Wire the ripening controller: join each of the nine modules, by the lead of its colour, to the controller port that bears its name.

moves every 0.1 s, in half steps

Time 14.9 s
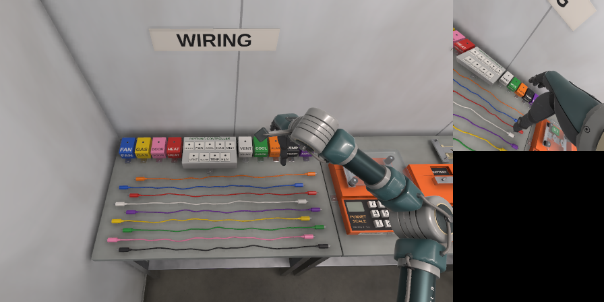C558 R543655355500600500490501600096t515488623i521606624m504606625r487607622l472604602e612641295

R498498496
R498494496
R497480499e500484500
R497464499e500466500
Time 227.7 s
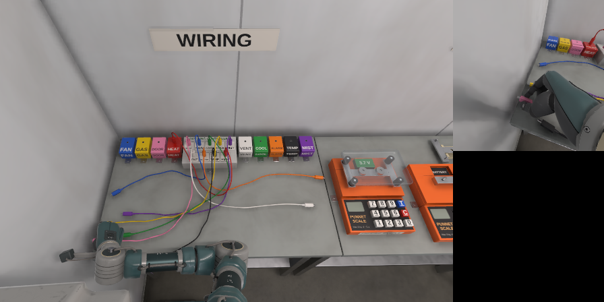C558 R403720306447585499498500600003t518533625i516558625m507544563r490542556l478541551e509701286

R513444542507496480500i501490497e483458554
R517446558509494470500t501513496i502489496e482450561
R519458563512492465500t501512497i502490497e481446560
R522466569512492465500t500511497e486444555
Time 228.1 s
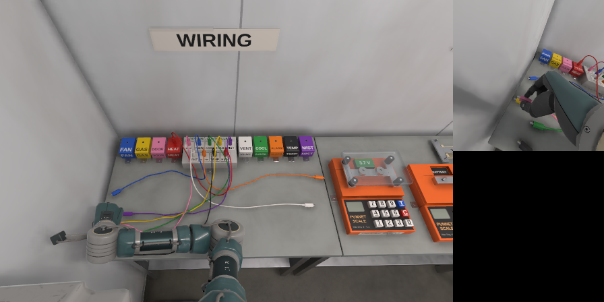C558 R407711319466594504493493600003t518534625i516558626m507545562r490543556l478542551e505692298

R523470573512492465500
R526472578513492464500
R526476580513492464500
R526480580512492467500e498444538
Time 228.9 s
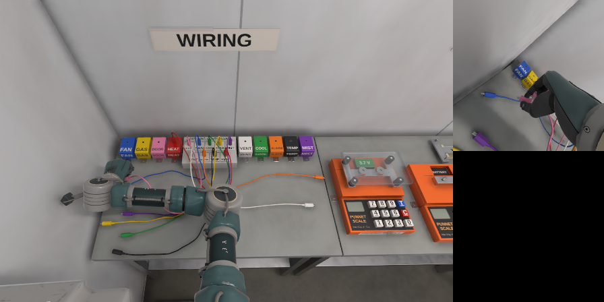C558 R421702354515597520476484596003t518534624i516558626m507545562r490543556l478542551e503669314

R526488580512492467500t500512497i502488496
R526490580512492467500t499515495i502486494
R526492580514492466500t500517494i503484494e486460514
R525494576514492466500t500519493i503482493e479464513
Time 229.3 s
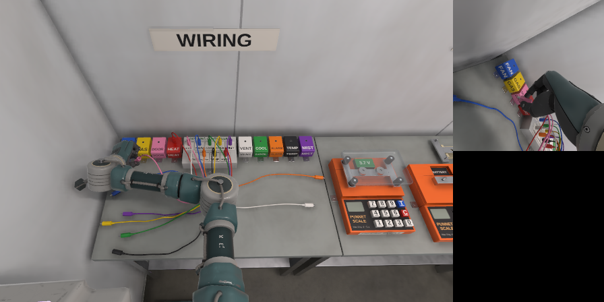C558 R428700372537588529466483593002t517534624i516558626m507545562r490543556l478542551e500660317

R524496574514492466500t501521492i504479492e479466511
R523500573514492466500t501523491i504477490
R523502571514492466500t501522491i502476489
R520508565513492464500t504522492
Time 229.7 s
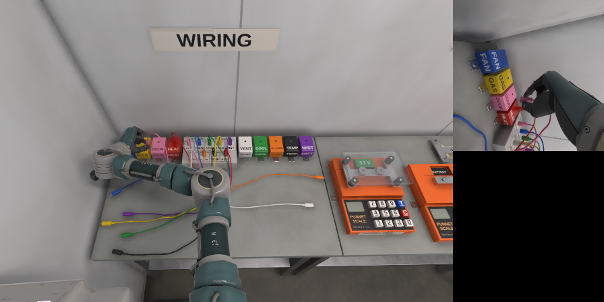C558 R434700388555573539457485589001t514535624i518558626m507545562r490543556l478542551e495655319

R518514560513494464500
R514522550512492467500e463522489
R511530543511492469500e465536484
R510534529508496482500e473540483
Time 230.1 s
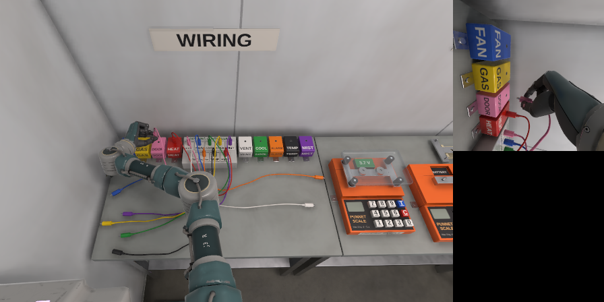C558 R438705399569555547450489586002t516534625i517557626m507545562r490543556l478542551e488658317

R503528514503498492500e481528486
R500516504t503520493i502481492
Rt503513496i501488496
Rt503511497i502490497
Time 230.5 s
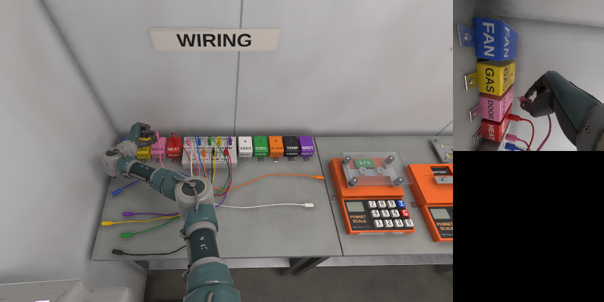C558 R438708401569554548449489585002t518534625i516558626m507545562r490543556l478542551e485661315

Rt501511496
hold
Ri501488496
R501498497
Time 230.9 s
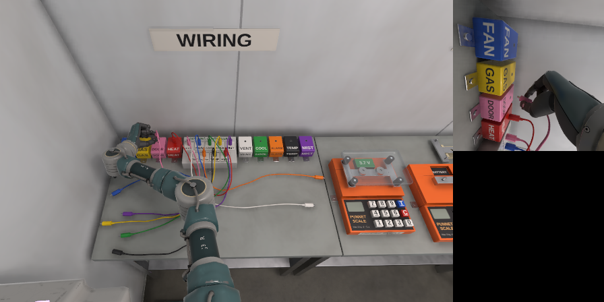C558 R438708401569554548449489585002t519534624i516558626m507545562r490543556l478542551e485661315

hold
R501498497t499510497
hold
hold
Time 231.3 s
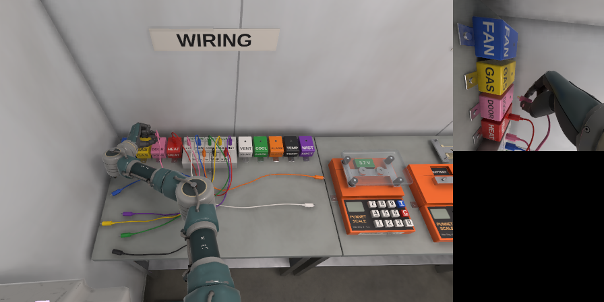C558 R438708401569554548449489585002t518534624i516558626m507545562r490543556l478542551e486661315

R498504496493500492500
R498508494483500485500
R496510495483498485500
R496510495487498490500
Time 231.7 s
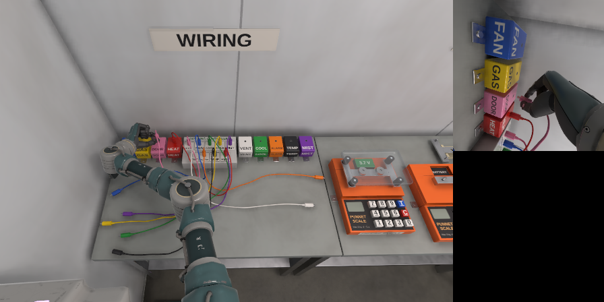C558 R438709400573552543448502585002t518534624i516558626m507545562r490543556l478542551e482661315

R498512496493500494500
R499510498
R501510497
R501508497t498510497i502488496
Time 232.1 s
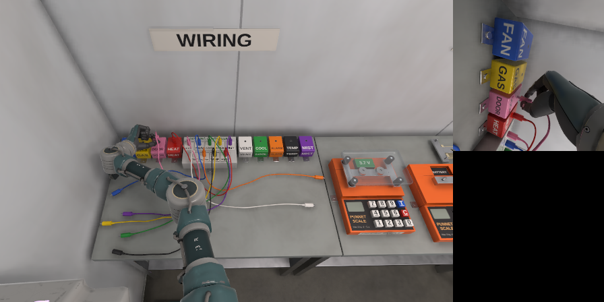C558 R438712400574552542448504586002t518534624i516558626m507545562r490543556l478542551e480661314

R501506497
hold
hold
Rt500512496i503485494
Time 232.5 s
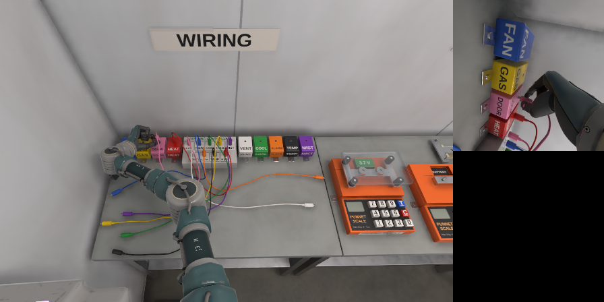C558 R438712400574552542448504586002t516534624i516558626m507545562r490543556l478542551e480662314

Rt500515495i503482493
R501502497501500502500t501518494i504480492
R503506497t501520493i504478491
R505510496503500503500t501522491i503476489
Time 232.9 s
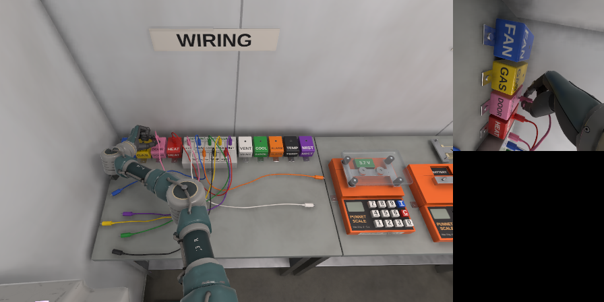C558 R437713400574552543448503585001t516535624i518558626m507545562r490543556l478542551e480662314

R504512494504500505500t501521492
Rt503521492
hold
hold
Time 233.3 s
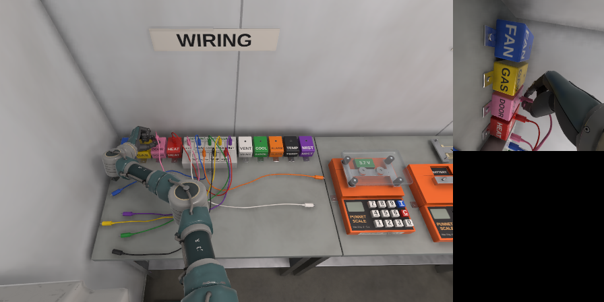C558 R437713400573553544448500585001t515536624i518558626m507545562r490543556l478542551e481663314

R505510496501502502500
R505514496
R505514496501500502500
hold
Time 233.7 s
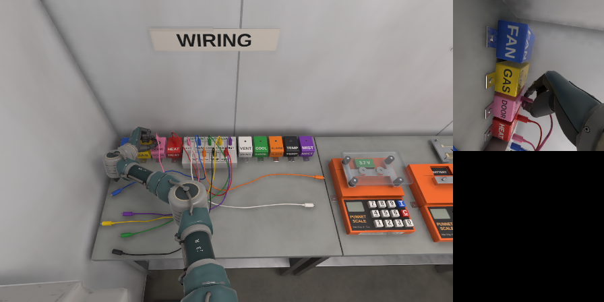C558 R438714400572553545448498585001t515536624i518558626m507545562r490543556l478542551e481664313

R505506496
Rt505520492
hold
hold
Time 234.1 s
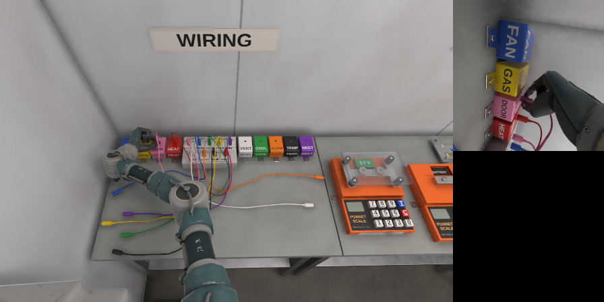C558 R438714400572553545448498585001t516536624i518558626m507545562r490543556l478542551e482664313

R506506498496500502500
R503500501493500499500
R502494504491502495500
R502494504494502496500
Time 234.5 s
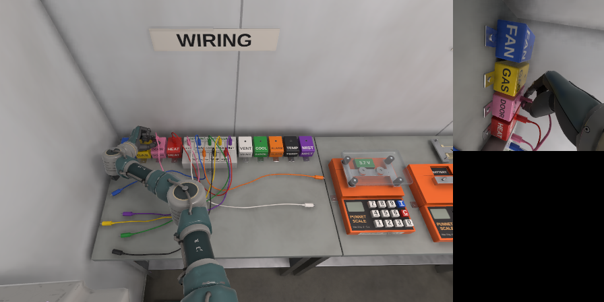C558 R437714400573554542448503586001t518535624i518557626m507545562r490543556l478542551e480663313

hold
hold
Rt502517494i501483493
Rt501506498i500494498
Rt500499500i500501500
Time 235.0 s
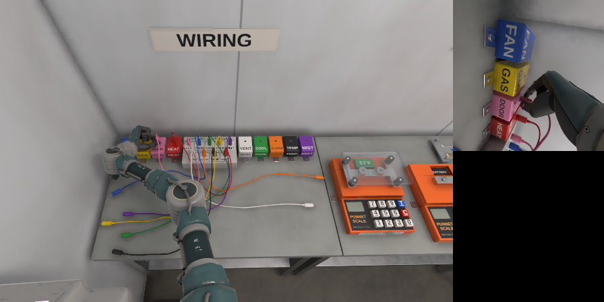C558 R437714400573554542449503586002t518534624i518557626m507545562r490543556l478542551e480662313

Rt500499500
Rt500499500i500502500
Rt499498500i500502500
Rt499495500i500506500m500500502r500499501l500499501
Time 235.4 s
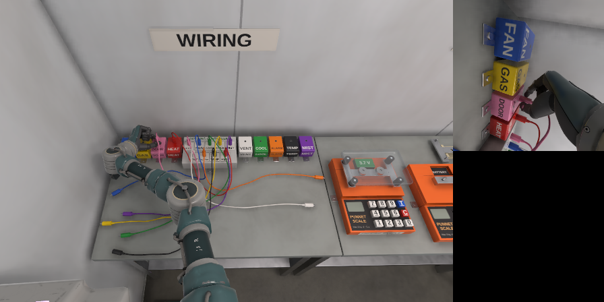C558 R438713401573554542449503586007t518531625i518561626m507545562r490543556l478542551e480662314

Rt498493500i499507500m500499506r500499502
Rt498497500i498505500m500498507r500498506l501498505
Rm500499507r500499504l501499504
Rt499501500m500500506r501497504l501498504
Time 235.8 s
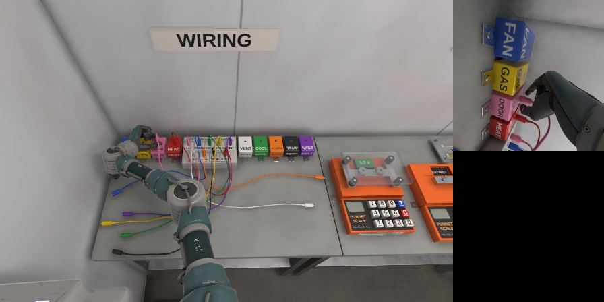C558 R438713401573554542449503586013t516527625i516566626m507543571r490541561l478539555e480662314

Rt499501500i499500500m500501503r501498503l501500504
Rm500500502r500499503
Rl500500502
R496498495m500500501r500500502l500500501
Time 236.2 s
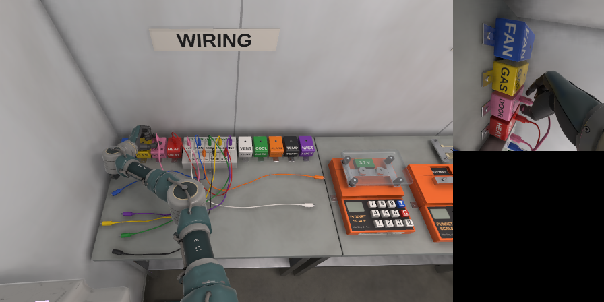C558 R438713401573554542449503586013t515527625i515567626m507543573r490539564l479539559e480662314

R482488488r500501502l500500501
R468474479498500501500
R457460474497502508500
R458452476496504517500
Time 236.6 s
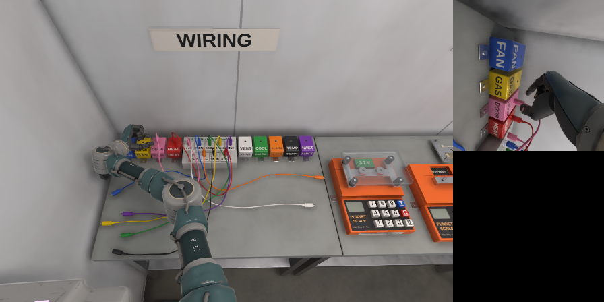C558 R431708397571557540449502586013t515527625i515567626m507543574r490540566l479539560e478661314

R468454485494506526500
R480460493490508534500
R488468496489510537500e518478512
R491472493489510537500e522468517
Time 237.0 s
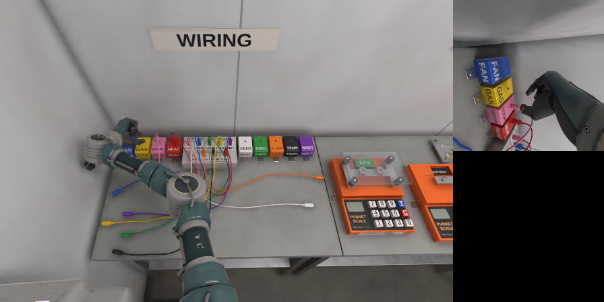C558 R426701395557575532455496589013t515527625i515567626m507543574r490540566l479539560e480657315

R491476489489510537500e528466516
R493480483489510537500e534476514
R494486479489508537500e539484512
R493488473489508537500e543488510
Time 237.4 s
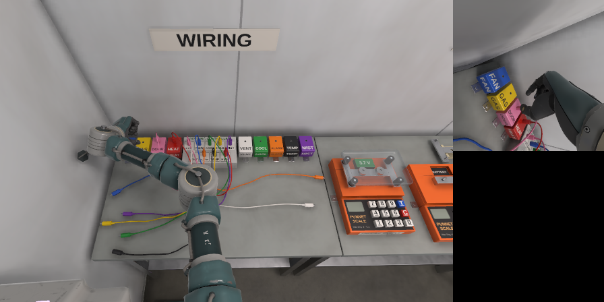C558 R423698391537590523462492592013t515527625i515567626m507543574r490540566l479539560e487651319

R495490467489510537500
R497494460489510537500
R496498454489510537500
R497500450489510537500
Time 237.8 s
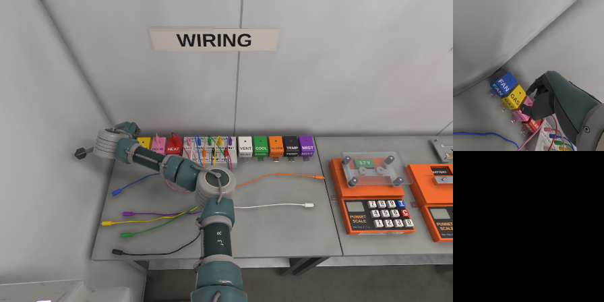C558 R422697384515598515470490595013t515527625i515567626m507543574r490540566l479539560e498654319

R496502443488508535500
R497504439488508535500
R496508432489510537500
R496510428489510537500e549546478
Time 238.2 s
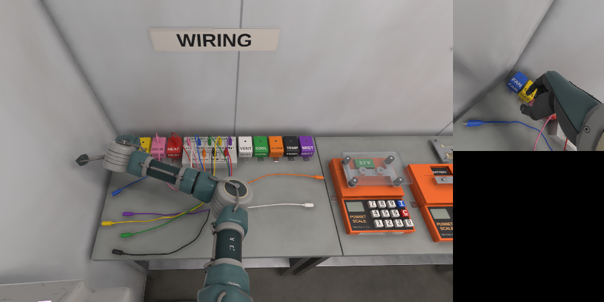C558 R420699369486599506481491598013t515527625i515567626m507543574r490540566l479539560e508663316

R496514422490508534500e544556469
R496516417490508534500e540566460
R497520413488510535500
R495522409488508535500
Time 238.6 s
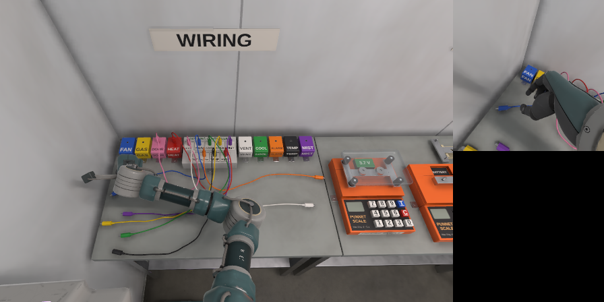C558 R418702351461592501489494599013t515527625i515567626m507543574r490540566l479539560e517676308

R492526406490508534500
R491530404490508534500e531566440
R491534404491508532500e527562435
R487538406494506526500e520558433
